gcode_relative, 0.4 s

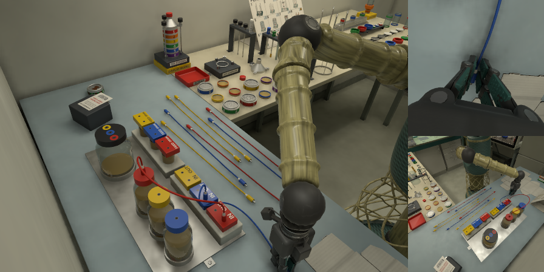R 681 255 20, -1 0 -100, -96 -28 1, 11. Camera 929 621 737, -10 -77 -63, -99 12 1

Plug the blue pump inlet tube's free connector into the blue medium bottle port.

G91 G1 X0.8 Y-26.0 Z57.7 A-3.9 B-7.3 C8.6 S0.3
